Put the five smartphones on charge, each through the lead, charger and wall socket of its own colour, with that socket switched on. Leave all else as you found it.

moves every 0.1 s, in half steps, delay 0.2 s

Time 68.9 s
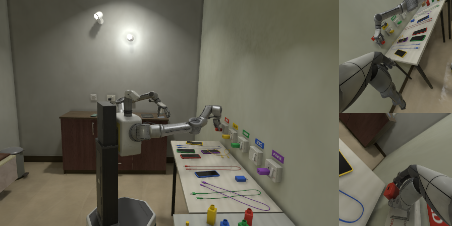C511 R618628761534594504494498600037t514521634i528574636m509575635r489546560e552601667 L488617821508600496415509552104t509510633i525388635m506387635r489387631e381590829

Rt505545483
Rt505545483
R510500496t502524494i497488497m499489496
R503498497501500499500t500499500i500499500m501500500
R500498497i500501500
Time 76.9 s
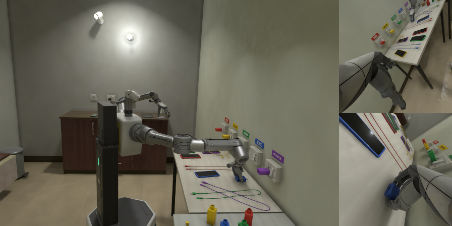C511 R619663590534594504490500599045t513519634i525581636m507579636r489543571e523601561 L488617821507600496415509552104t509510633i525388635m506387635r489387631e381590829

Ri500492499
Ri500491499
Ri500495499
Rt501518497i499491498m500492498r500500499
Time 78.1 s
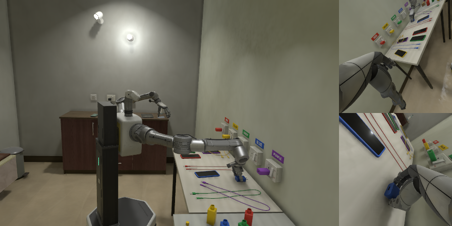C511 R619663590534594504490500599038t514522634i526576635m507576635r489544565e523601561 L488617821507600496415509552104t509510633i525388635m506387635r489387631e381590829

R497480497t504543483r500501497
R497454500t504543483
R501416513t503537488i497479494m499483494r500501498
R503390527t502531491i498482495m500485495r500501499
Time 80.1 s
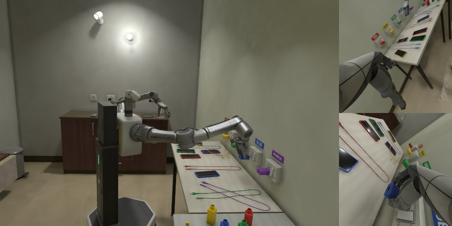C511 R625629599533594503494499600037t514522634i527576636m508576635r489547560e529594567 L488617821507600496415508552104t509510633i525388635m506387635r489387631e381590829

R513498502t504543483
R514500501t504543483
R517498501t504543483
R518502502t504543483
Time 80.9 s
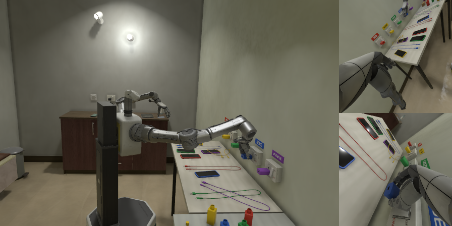C511 R629628599533594503494499600037t514523634i527576635m509576635r489547560e534596573 L488617821508600496415509552104t509510633i525388635m506387635r489387631e381590829

R521504502t505543483
Rt505543483
Rt505543483
Rt505543483
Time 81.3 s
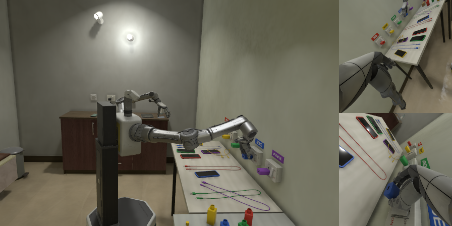C511 R631628599533594503494499600037t514523634i528576636m509576635r489547560e536597575 L488617821508600496415509552104t509510633i525388635m506387635r489387631e381590829

Rt505543483
Rt505543483
Rt505543483 Lr500502500
Rt505543483 Lr499521500
Rt505543483 Li501500500r499555485
Rt505543483 Lr500562458
Rt505543483 Lr501541445
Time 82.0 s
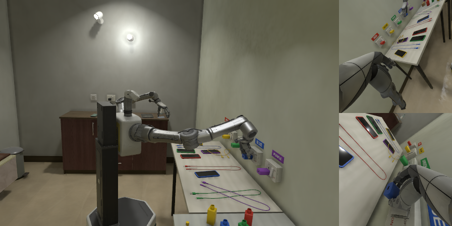C511 R631628599533594503494499600037t514523634i528576636m509576635r489547560e536597575 L488617821508600496415509552104t509510633i525388635m506387635r488416629e381590829

Rt505543483 Lr502513460
Rt505543483
Rt505543483 Lr500500494
Rt503534489i496481495m498484494 Lt501496501i500502501m500502500
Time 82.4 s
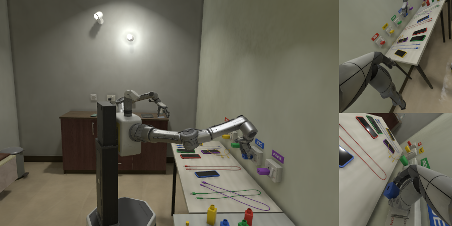C511 R631628599533594503494499600037t514523634i528576636m509576635r489547560e536597575 L488617821508600496415509552104t509510633i526388635m506387635r489457574e381590829

R506502500t501512498i499494499m499494499 Lt501493501i500506501m500505500r500500499
R499500501500500500500t500499500i500501500m500500501 Li500504500m500505500
R497500500m500501500 Li500501499m500505500
R494498500i500501500 Li500497498
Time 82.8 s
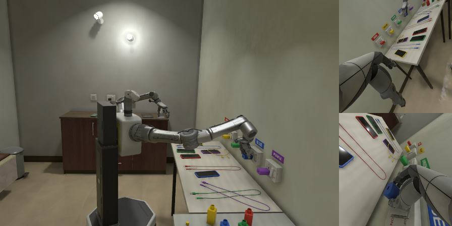C511 R631628599533594503494499600040t514521634i528576636m508577636r489547560e535597574 L488617821507600496415509552094t510504634i525396637m506392635r489457571e381590829

R485490498t500501500i500501500m500501500 Li500496498m500502500
R470482497t500499500i500503500m500503500 Li500491498
R453472496t499496500i499506500m500506500r500499503 Lt500488501i500497499m500506500r500500498
R440466503501500501500t499494500i499508500m499509500r500497506 Lt500500499i501493498m500501500r499500500
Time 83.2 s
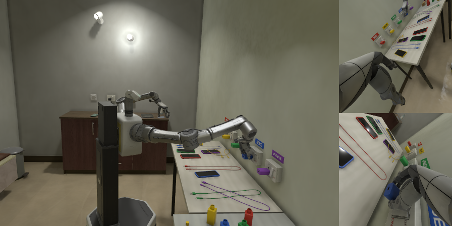C511 R629627599533594503494499600044t513519634i528579636m509579636r489547560e532595571 L488617821507600496415508552092t510503634i525396637m506395635r489457571e381590829

R432470529503500506500t499493500i499510500m499510500r500497507 Lt500502499i501498499r500500501
R430478563504502510500t499494500i499508500m499508500r500498507 Lr500500501
R429484588503502516500m499504500 Li500499499
R425486602505502517500r500500503 Li500497498
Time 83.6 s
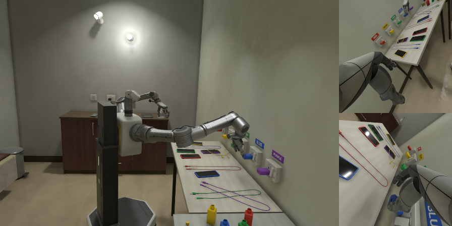C511 R615622605530595503495498600062t512512634i526590636m508590635r489543568e522589562 L488617821507600496415508552090t510502634i526396637m506396635r489457572e381590829

R425488608505502517500e485480495 Li500496498
R424488607505504517500 Lt500497501i500494498m500501500
R424488607506504519500 Lt500501500i501496498m500499500
R424488607506502519500 Lt500501500i501496498
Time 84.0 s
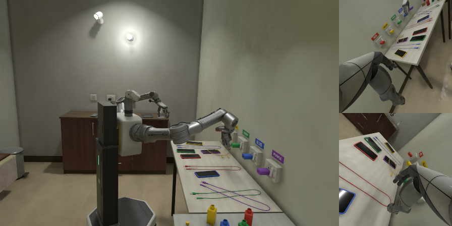C511 R599620627518598504498496600066t512510634i526591636m507592635r489543571e518584560 L488617821507600496415508552089t510502634i525397637m506396635r489457572e381590829

R425488608506502519500 Li501496498
R428488605506502516500 Li500495498
R437490592505502514500 Li500495498
R450490570505502512500 Li500495498
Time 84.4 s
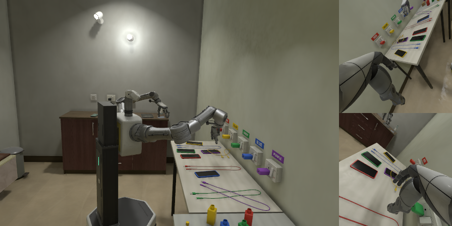C511 R583618649506600507501493600066t512510634i526591636m507592635r489543571e521585562 L488617821507600496415508552090t510502634i526397638m506395635r489457572e381590829

R471494540 Li500495498
Li501495498
Li501495498
Li501496498
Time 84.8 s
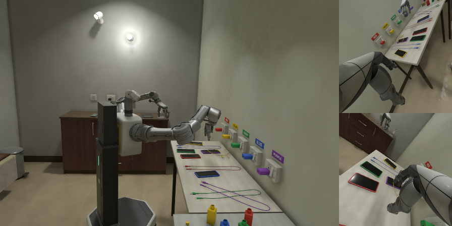C511 R576617659501600508502492600066t512510634i526591636m507592635r489543571e524587564 L488617821507600496415509552090t510502634i525397637m506395635r489457572e381590829

Li500496498
Li500496498
Li500495498 B500499498
Li500495498 B500496490
R499498499 Li501495498 B500491479
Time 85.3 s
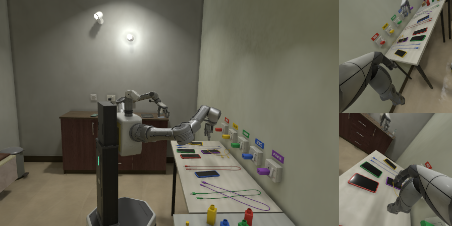C511 R576617659500600509502491600066t512510634i526591636m507592635r489543571e523587564 L488617821507600496415509552090t510502634i525398638m506395635r489457572e381590829

Li501495498 B500486468
Li501495498 B499481458
Li500495498 B499477448
Li500495498 B499474440
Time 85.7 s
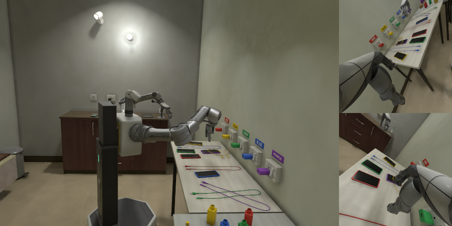C511 R577617644501600509509491599066t512510634i526591636m507592635r489543571e516587550 L500617812507600495419509558090t510502634i526397638m506395635r489457572e397590826

Li500495498 B498471433
Li500495498 B498469427
Li501495498 B498467423
Li501495498 B498465420
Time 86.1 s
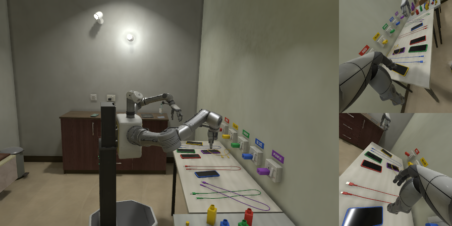C511 R573617604503600508527491596066t512510634i526591636m507592635r489543571e494587521 L529617783506600494431509572090t510502634i525397638m506395635r489457572e431590815

Li501495498 B497465418
Li500495498 B497465419
Li500496498 B497466422
Li500496498 B498468426
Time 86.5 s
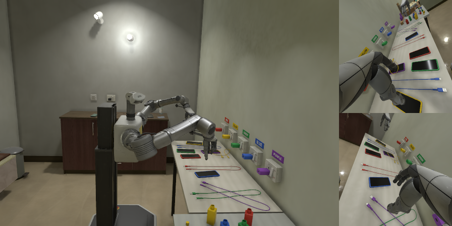C511 R557617554505600508549491587066t512510634i526591636m507592635r489543571e461587493 L557617739504600493450508586090t510502634i526397637m506395635r489457572e470590793

Li500496498 B498471430
Li501495498 B499473437
Li501495498 B499476446
Li501495498 B499481455
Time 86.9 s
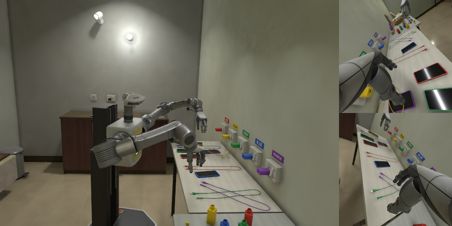C511 R533617514506600507566491574066t512510634i526591636m507592635r489543571e427587475 L572617695503600492470508595090t510502634i525398638m506395635r489457572e498590767

Li500495498 B499485465
Li500495498 B500490475
Li500495498 B500494487
Li500495498
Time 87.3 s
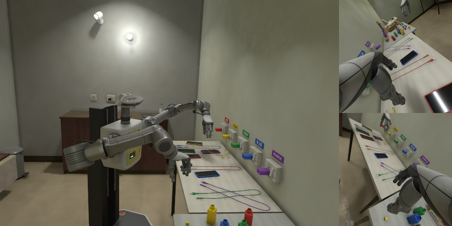C511 R515617493507600506575491565066t512510634i526591636m507592635r489543571e408587469 L576617668502600492482508598090t510502634i525397638m506395635r489457572e510590752

Li501495498
Li501495498
Li501495498
Li500496498
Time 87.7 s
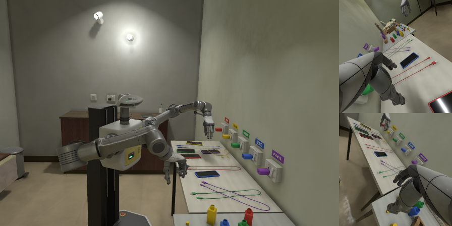C511 R513617492507600506576491564066t512510634i526591636m507592635r489543571e407587468 L577617665502600492483508598090t510502634i525397638m506395635r489457572e511590750

Li500496498
Li500495498
Li500495498
Li501495498
Li501495498
L498500504i501495498
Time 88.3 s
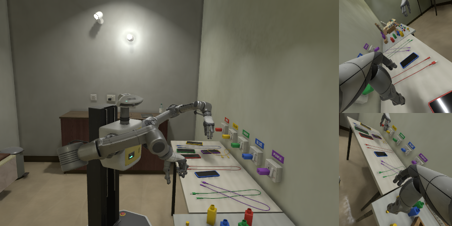C511 R513617492507600506576491564066t512510634i526591636m507592635r489543571e407587468 L577617665502600492483509598090t510502634i525397638m506395635r489457572e511590750

L502510517i500495498
L505522536i500495498
L510540559503498500500i500496498
L514552579504498502500i500496498
L518560589504498502500i500495498
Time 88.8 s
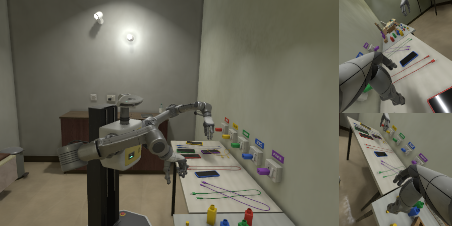C511 R513617492507600506576491564066t512510634i526591636m507592635r489543571e407587468 L578621670502600492483508598090t510502634i525397637m506395635r489457572e507589753

L518562592504498502500i501495498
L517562593506498500500i501495498
L517560590506498500500i501495498
L517558587506498500500i500495498
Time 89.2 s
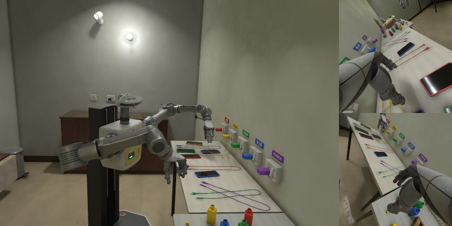C511 R513617492507600506576491564066t512510634i526591636m507592635r489543571e407587468 L582634689501600494481506598090t510502634i525397638m506395635r489457572e501587755

L514554579506498500500i500495498
L510540561i500495498
L506526543503498500500i501495498
L503514521i501496498
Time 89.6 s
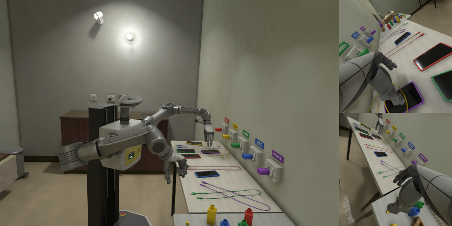C511 R513617492507600506576491564066t512510634i526591636m507592635r489543571e407587468 L585646707501600497480503598090t510502634i525397638m506395635r489457572e500588756

Li501496498
Li500495498
Li500495498
Li500495498
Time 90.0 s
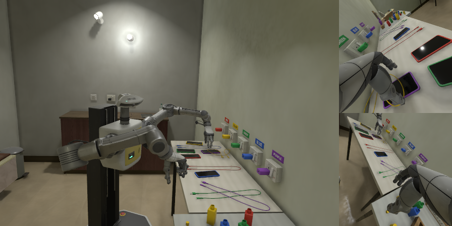C511 R513617492507600506576491564066t512510634i526591636m507592635r489543571e407587468 L586649711500600498479502598090t510502634i526397638m506395635r489457572e500589757

Li500495498
L497496500i500495498
Li501495498
Li501495498
Li501496498
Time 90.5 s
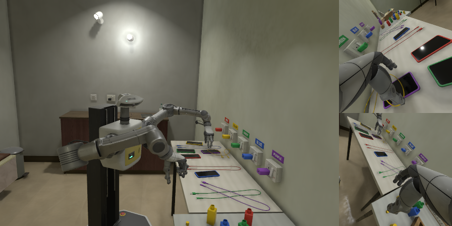C511 R513617492507600506576491564066t512510634i526591636m507592635r489543571e407587468 L586649711500600498479502598090t510502634i526397637m506395635r489457572e500589757

Li500496498
Li500495498
L499504499i500495498
L499514499i501495498
L499530499i501495498
L497544500500502500500i500495498
L497550500i500495498
